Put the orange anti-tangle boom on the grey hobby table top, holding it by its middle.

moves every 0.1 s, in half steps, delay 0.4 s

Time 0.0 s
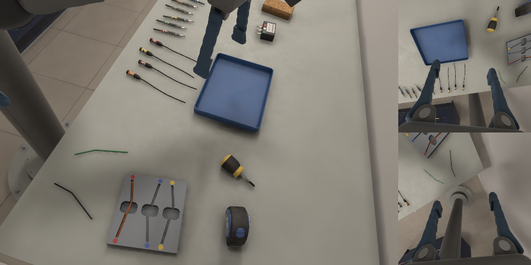C557 R421590301500600500440500420124e337524298 L520595358500600500440500420124e445547325

hold
Le497480497
Le493450496
Le490420496
Le490404498
Le490396504
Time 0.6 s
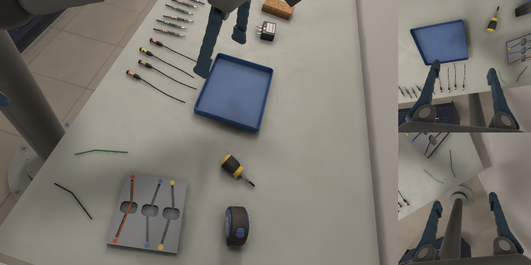C557 R421590301500600500440500420124e337524298 L520595358500600500440500420124e444547325

Le493392510
Le497390517
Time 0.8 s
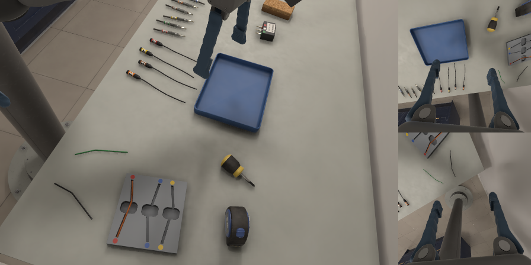C557 R421590301500600500440500420124e337524298 L520595358500600500440500420124e444541325

Le501390524
Le505392531
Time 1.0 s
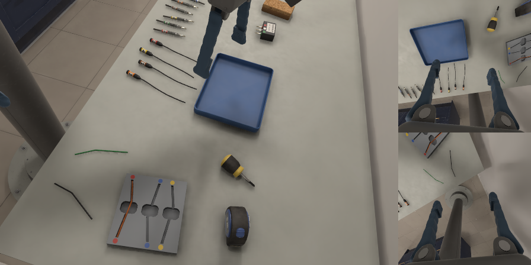C557 R421590301500600500440500420124e337524298 L520595358500600500440500420124e443533325

L494500491499504499460e500408528
L486502477494508497460e487438518
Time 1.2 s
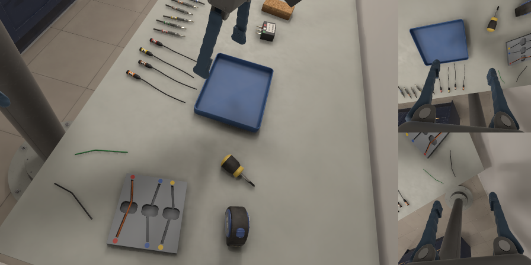C557 R421590301500600500440500420124e337524298 L520595358500600500440500420124e443523326

L474508459487516496460e470464507
L461512437482524493500e456470501
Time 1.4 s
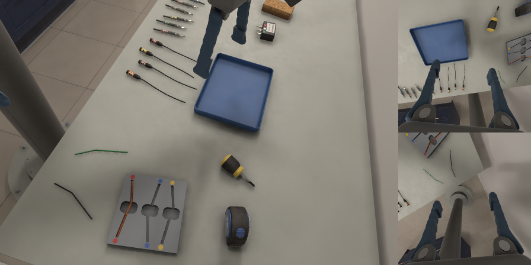C557 R421590301500600500440500420124e337524298 L520595358500600500440500420124e443514328

L453516423476530490460e450466504
L447518415473534490460e450466504
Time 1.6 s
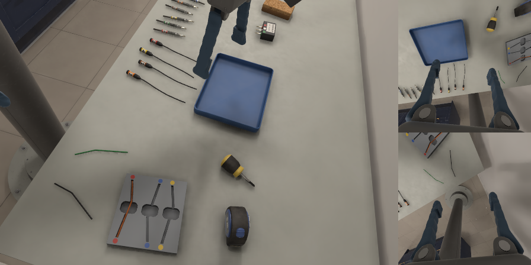C557 R421590301500600500440500420124e337524298 L519595356501600498438499421123e443508331

L446518413472536491460
L444520412472536491460
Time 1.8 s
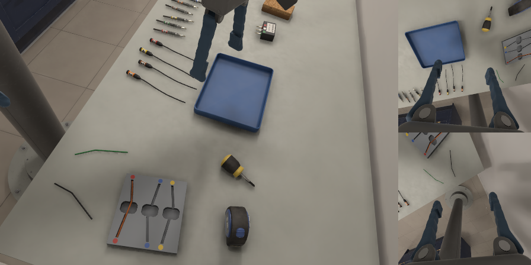C557 R421590301500600500440500420124e337524298 L515597350503600492433496426084e440506330

L443520413472536491460
L444522415472534491460
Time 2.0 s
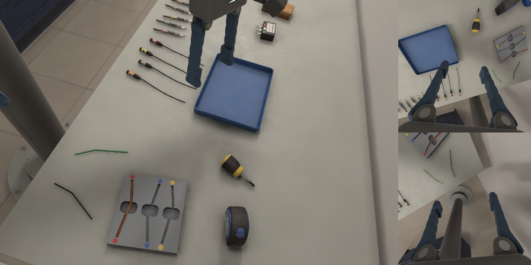C557 R421590301500600500440500420124e337524298 L512598345504599486427494432084e435503331

L444524415472534491460
L444526415472534491460e479498498
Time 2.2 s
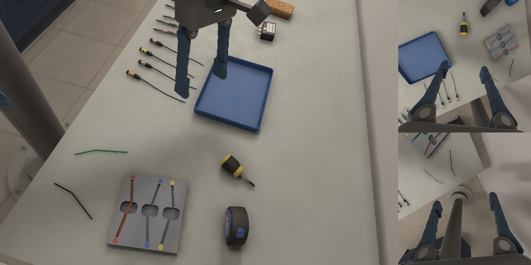C557 R421590301500600500440500420124e337524298 L508599337505597478420491440068e432501331

L444528415470536490460
L444528417470536490500
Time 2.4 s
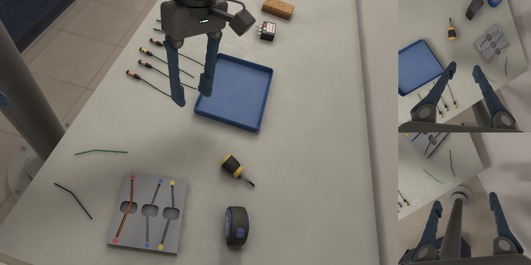C557 R421590301500600500440500420124e337524298 L502602328505595468413488452044e428501330

L446532419470536490474
L447534420472536491500
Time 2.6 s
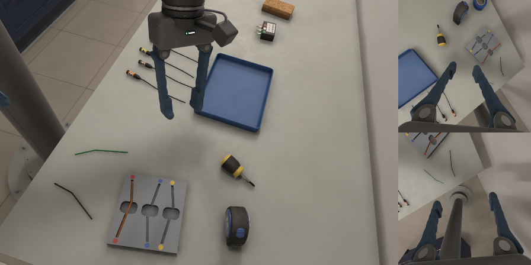C557 R421590301500600500440500420124e337524298 L499604323504592462410488459044e426501330

L446540422472536491500
L447544423472534491500e518528490
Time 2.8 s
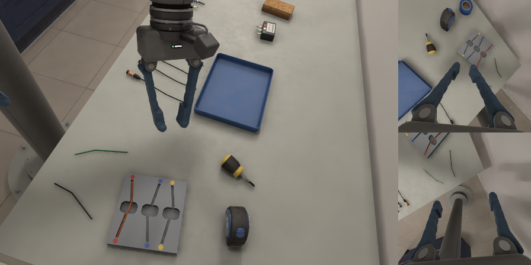C557 R421590301500600500440500420124e337524298 L494606316503589454405488470000e425501330

L450550426470534490500e531528492
L453556432470534490500e545532492
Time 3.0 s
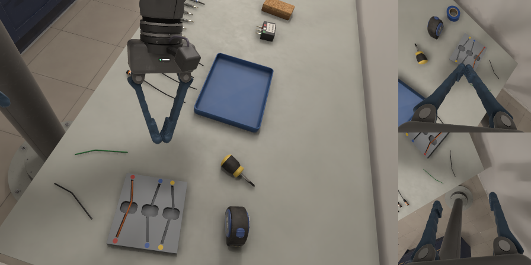C557 R421590301500600500440500420124e337524298 L490609309500585447403489481000e424503329

L460560442472534491500e554540492
L467562454475530491500e557550492
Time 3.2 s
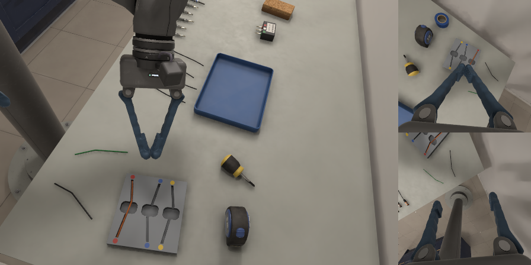C557 R421590301500600500440500420124e337524298 L485613301496579439401491494000e425506328

L476558467479526493500
L485550481483520494500
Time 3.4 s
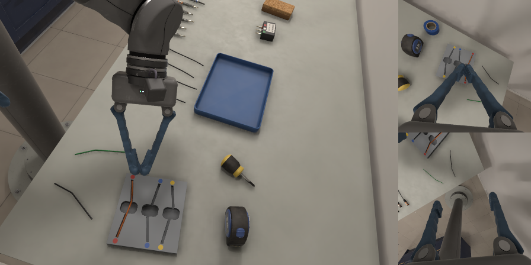C557 R421590301500600500440500420124e337524298 L482617296493576435400493502000e428508327

L492536491489514497500
L499522499
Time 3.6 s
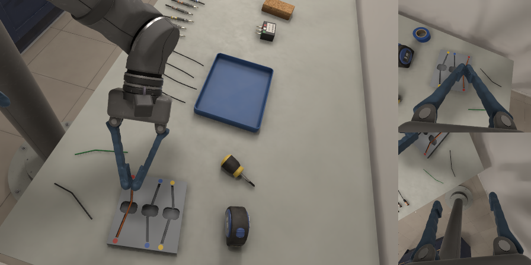C557 R421590301500600500440500420124e337524298 L479622292489571430401496512000e433512327

L500512500
hold
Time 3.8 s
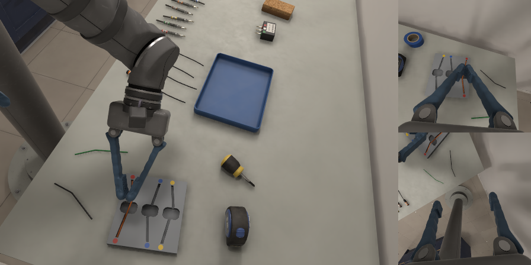C557 R421590301500600500440500420124e337524298 L477627290485567427402499520000e437516326

hold
hold
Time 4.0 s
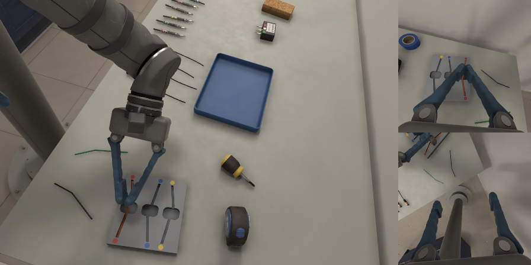C557 R421590301500600500440500420124e337524298 L477629290484566427402500522000e439519326

hold
hold
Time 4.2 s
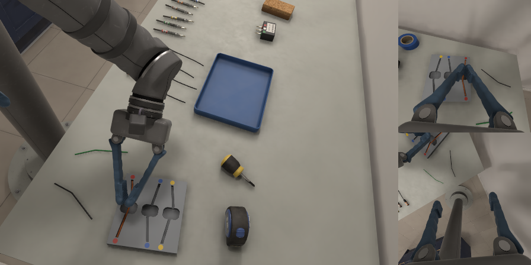C557 R421590301500600500440500420124e337524298 L477629290483566426402500522000e439520326

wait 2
L496526496
L493550490500502500500e493552487
L493560490e486566486
L496548493e483560489
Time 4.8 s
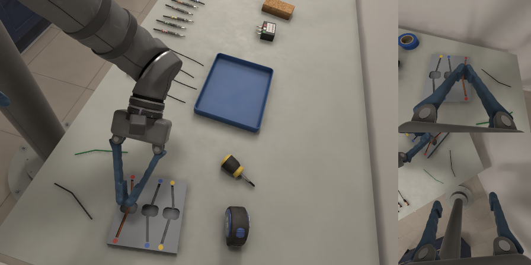C557 R421590301500600500440500420124e337524298 L477629290483566426402500522000e439520326

L499530499
L500518500
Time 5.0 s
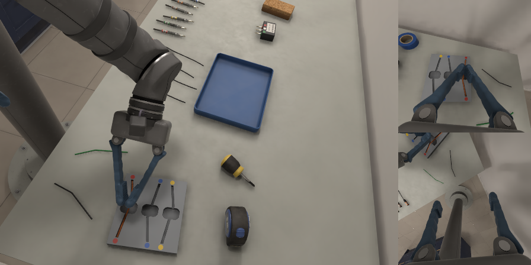C557 R421590302500600500440500420124e337524298 L476633289483566427402500522000e439523325

L500510500
L500504500500500500510
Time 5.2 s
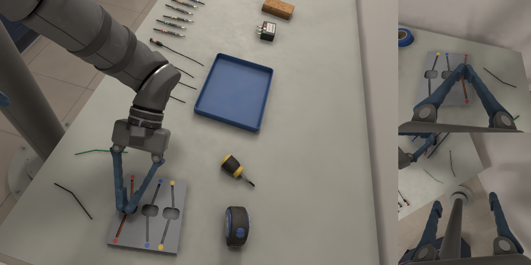C557 R421590301500600500440500420124e337524298 L476637288483566427403500523000e438528324

L500502500500500500507
hold
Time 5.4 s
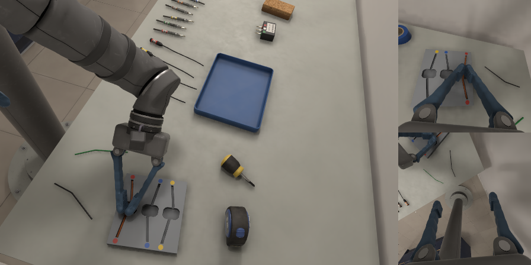C557 R421590301500600500440500420124e337524298 L476639288483566427403500523000e437531324

hold
L500500500
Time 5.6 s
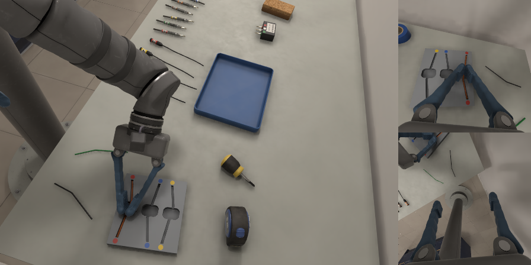C557 R421590301500600500440500420124e337524298 L476640288483566427403500523000e437531324

hold
hold
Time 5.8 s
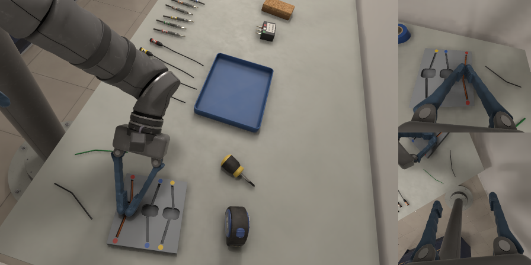C557 R421590301500600500440500420124e337524298 L476640288483566427403500523006e437531324

hold
hold
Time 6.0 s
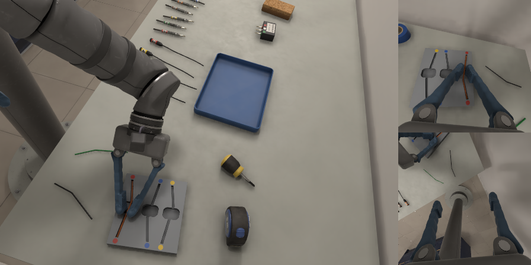C557 R421590301500600500440500420124e337524298 L476640288483566427403500523003e437531324

hold
hold
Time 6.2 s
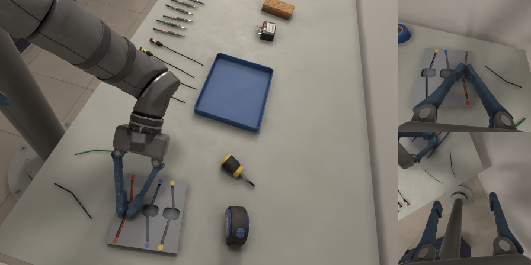C557 R421590301500600500440500420124e337524298 L476640288483566427403500523003e437531324

L500508500e492512497
L500514503e487522496
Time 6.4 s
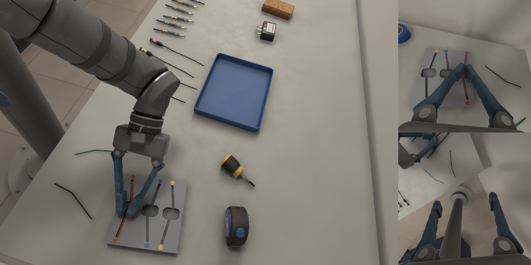C557 R421590301500600500440500420124e337524298 L476640288483566427403500523003e437531324

L500520506
L500522508
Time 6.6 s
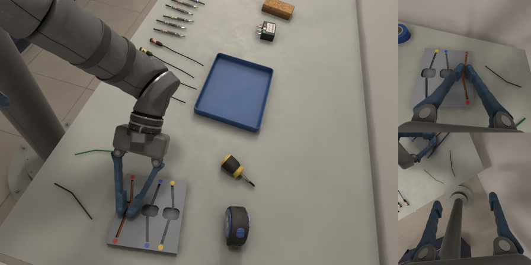C557 R421590301500600500440500420124e337524298 L476640288483566427403500523003e437531324

L499524504e506512500
L496522499e510504502
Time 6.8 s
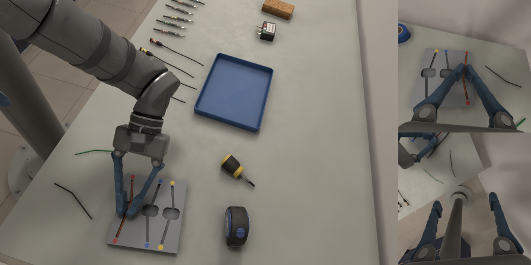C557 R420590302500600500440500420124e337524298 L476640288483565426403500523001e437533323

L497522500e510502502
L497522503e507506501
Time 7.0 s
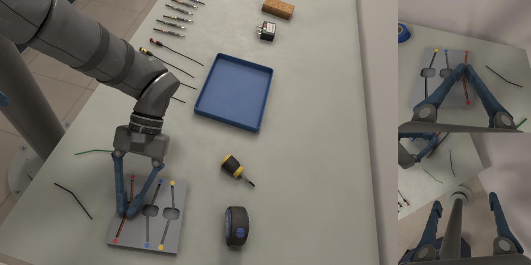C557 R420590302500600500440500420124e337524298 L476640288483565426403500523001e436534323

Le503510500
hold
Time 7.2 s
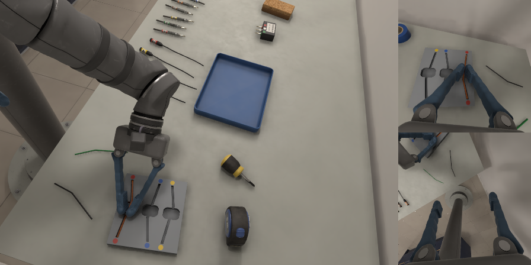C557 R420590302500600500440500420124e337524298 L476640288483565425403501523001e437533323

hold
L499510501
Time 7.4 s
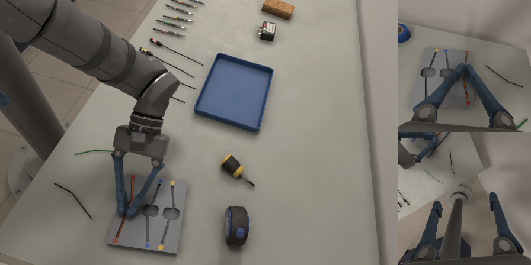C557 R420590302500600500440500420124e337524298 L476640288483565426403500522001e438533323

L500500500e486504497
L500492500503500500500e490494498
L500486500e499482501
L500478500e510468504
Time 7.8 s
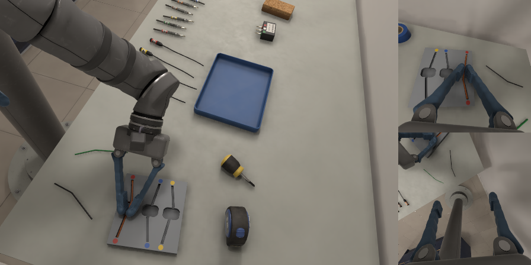C557 R420590302500600500440500420124e337524298 L476640288483565426403500523001e438533323

L500478500e515466507
hold
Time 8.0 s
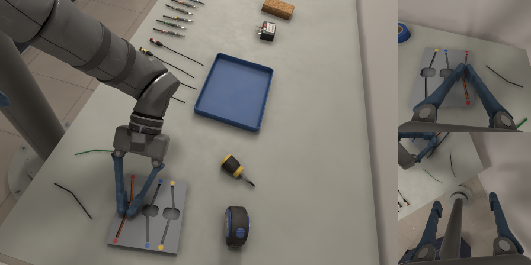C557 R421590301500600500440500420124e337524298 L476640288483566426403500523002e436533323

L500492500
hold
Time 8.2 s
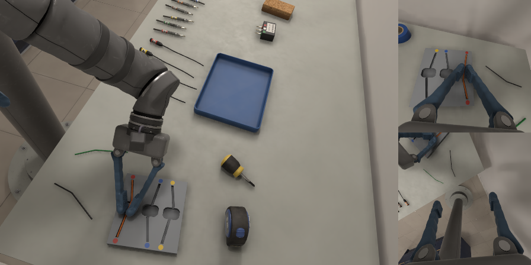C557 R421590301500600500440500420124e337524298 L476639288483566426403500522002e437530324

hold
hold
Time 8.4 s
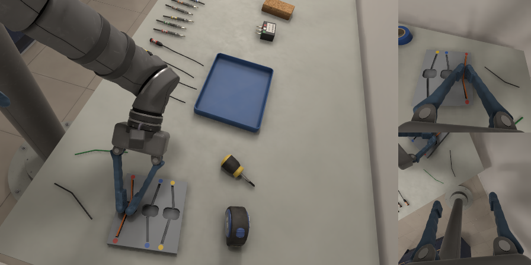C557 R421590301500600500440500420124e337524298 L476637288483566426403500522002e438528324

L501496507
L503494520
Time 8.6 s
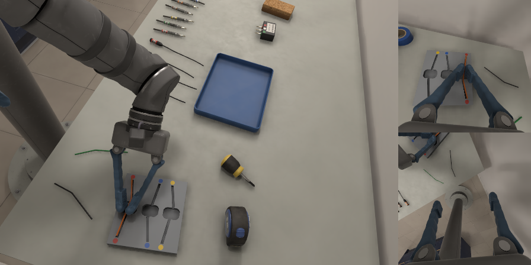C557 R421590301500600500440500420124e337524298 L476637288483566426403500522002e438527324

L504492538e503502500
L506494555e497514497
L511496574e490532493
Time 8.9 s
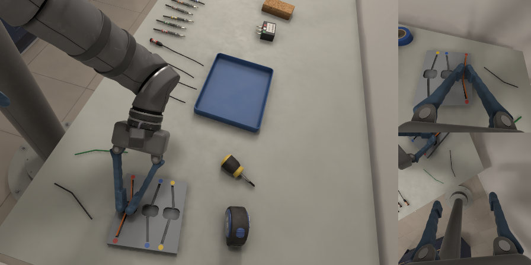C557 R421590301500600500440500420124e337524298 L476637289483566426403500523002e438527324

L512498586503500500500e490546493
L513500596e500548494
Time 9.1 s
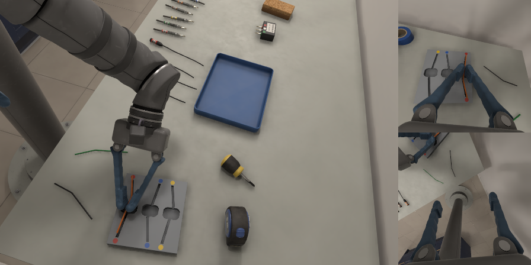C557 R421590301500600500440500420124e337524298 L476636292483566427403500522002e439527324

L513500599e513548499
L514500601501500499500e525544503
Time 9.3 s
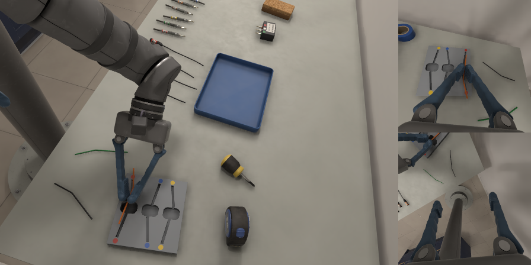C557 R421590301500600500440500420124e337524298 L477636297483566427403500522002e438529324

L513502599e542530509
L512504589503500500500
